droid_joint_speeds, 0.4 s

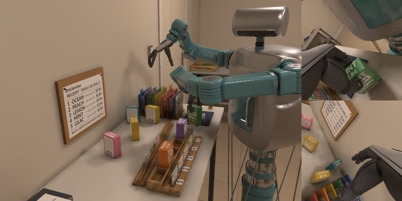R joints 99 65 -53 119 -101 101 -132, 458 -301 1175, 0 0 -100, 100 0 0, 96, tips 15 -12 123, 21 106 124, 4 106 125. L joints 91 -7 -88 79 116 -76 -69, 318 -138 960, 1 0 -100, 87 49 1, 31, tips 15 -22 124, 21 -68 125, 4 -68 126. Torso joints 291. Base. Camera 719 1035 1406, -14 -94 -30, -99 15 -3

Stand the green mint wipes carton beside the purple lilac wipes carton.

[0.00, 0.00, 0.00, 0.00, 0.00, 0.00, 0.00, 0.00, 0.000, 0.000, 0.000, 0.000, 0.000, 0.000, 0.000, 0.000, 0.000, 0.12, 0.20, 0.08, 0.00, -0.04, 0.18, 0.47, 0.83, 0.000, 0.000, 0.000, 0.000, 0.000, 0.000, 0.000, 0.000, 0.000, 0.000, 0.000, 0.000, 0.000]
